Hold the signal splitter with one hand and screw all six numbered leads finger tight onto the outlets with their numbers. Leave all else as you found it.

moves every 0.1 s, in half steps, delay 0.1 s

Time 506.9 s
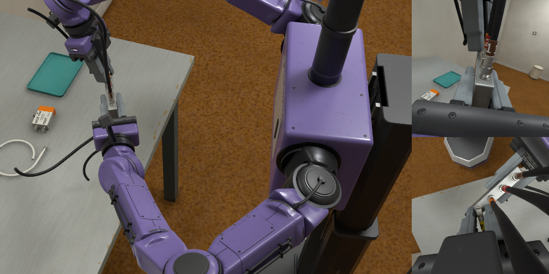C551 R451730477526596491460502408011e505690528 L454738469481500598598500519024e502712344

R506496508498610502500e537476568
R508496506498610502500e543470564
R508498502498612502500e549464556
R508496500500610500500e550458544
R508496500500610500500e551454530
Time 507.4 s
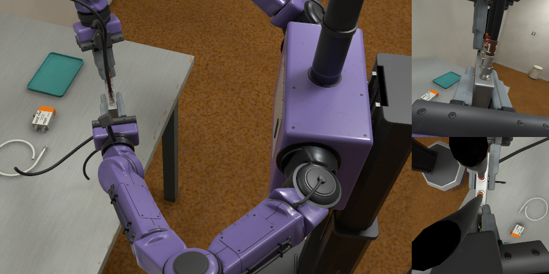C551 R452730478509596474406500466010e513684543 L454738469481500598598500519024e501712344

R508496500500610500500e551448516
R508498500500610502500e552444502
R508498498498610502500
R508498498498604502500
R506496498498574500500
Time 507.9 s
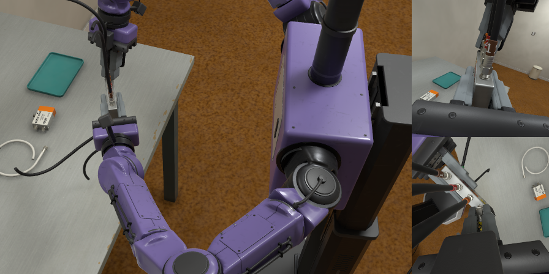C551 R453730478485596476412498547010e524673546 L454738469481500598598500519024e501712344

hold
hold
hold
hold
hold
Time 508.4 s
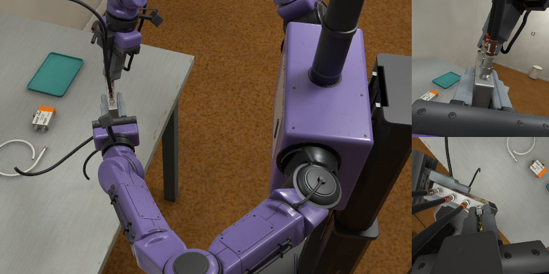C551 R454730477478596481431499573011e529667542 L454738469481500598598500519024e501712344

L500500498
hold
R502496498
hold
hold
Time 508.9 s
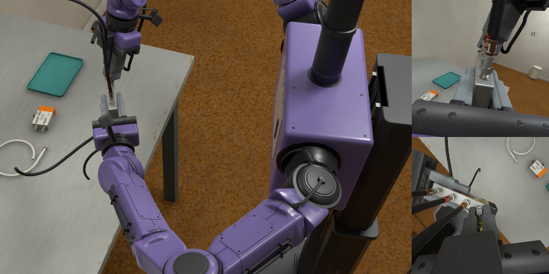C551 R454730477478596481431499573011e529667542 L454738469481500598598500519024e501712344

R502496500500502500510
R502496500500502500506
R502496500
hold
hold
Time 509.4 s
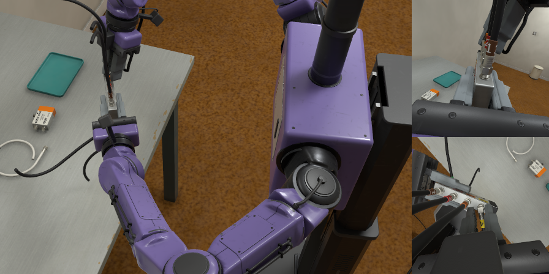C551 R454729477478596482432499573017e529667542 L454738469480500598598500520024e501712344

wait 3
R500502502
hold
R500502502
hold
hold
R502498500
R502492502
R504480504
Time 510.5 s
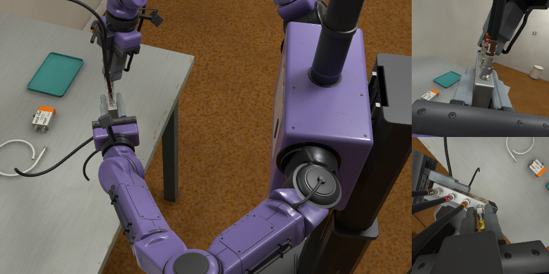C551 R454730477478596482432499573017e529667542 L454738469481500598598500519024e501712344

R508466508
R513448513
R515434519e523492513
R515420529 L500498500500500502500
R510418536 L498498500500500504500
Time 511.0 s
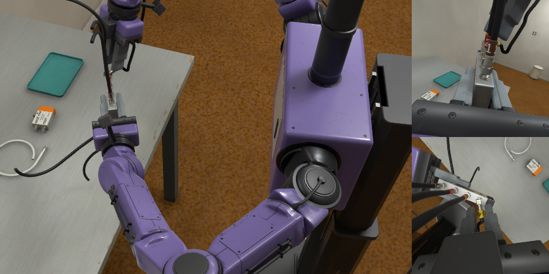C551 R456720480478596482432499573017e533665544 L454738469481500598598500519024e501712344

R488444537 L492500498499500514500
R463480530 L486500497495500528500
R437522521500510496500 L476504495492500544500
R423550515498522492500 L468508493490500554500
R428558509495542488500 L462512492489500561500
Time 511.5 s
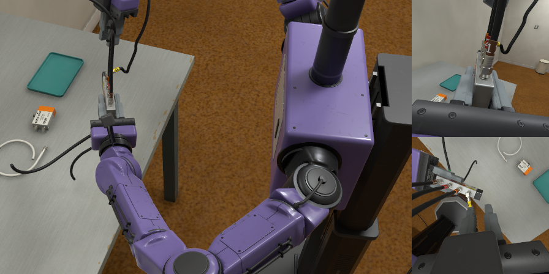C551 R451712486479596482433499574017e532665544 L452738468481500598597515519024e501713345

R444554502493560484500e456516460 L464514492489500563500
R462548494493572482500 L466516494489500565500
R471546489493578482500 L468520493489500565500
R477546485493580482500 L466528492489498565500
R477546485493582482500 L464532492489500565500
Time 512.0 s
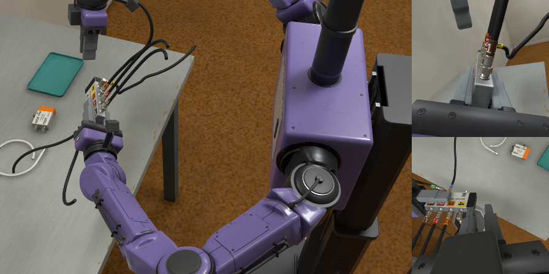C551 R439724487484598486470509595017e523669534 L443742467481500598579560516024e499716347

R477548483495582482500 L462536492489500565500
R479546483497582484500 L462540494487500565500
R479546483497580486500 L464544494487498565500
R479546485499580486500e472526451 L466548494487498565500
R479546485499582486500 L468548493489500563500
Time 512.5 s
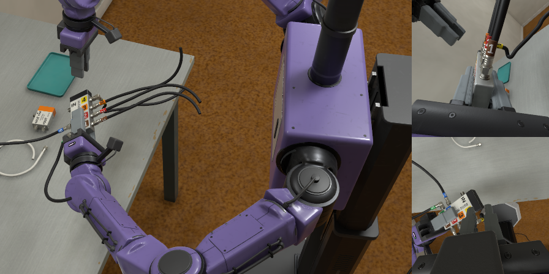C551 R434734483490599491533512594017e517671521 L435750465481500598540591508024e496722350

R479548483499582486500 L468548493488500557500
R479548483501582488500 L476538495492500542500
R479546483504580490500 L484526497493498530500
R481544483504578492500 L494512498497500516500
R483540485504574492500
